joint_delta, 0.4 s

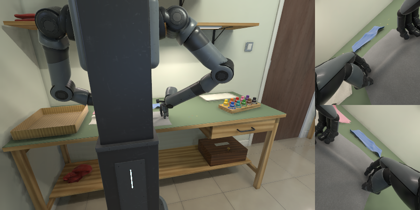R joints -16 51 -45 106 -16 -35 69, 370 -249 17, -1 0 -100, 100 6 -1, 14, tips 16 32 125, 26 73 125, 6 53 125, -13 52 121. L joints 17 19 -81 88 -19 -66 88, 377 -59 17, -1 -2 -100, -99 11 1, 14, tips 16 -32 125, 25 -65 124, 6 -60 125, -13 -53 121. Torso joints 810. Base. Camera -621 -20 489, 92 -17 -36, -19 -98 -2

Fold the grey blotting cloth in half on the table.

R499498500497497500500486t503527489i499484496m500492496r500504499 L499501500499498500501493t501495498i500501499m500506500r500501500 B500500500
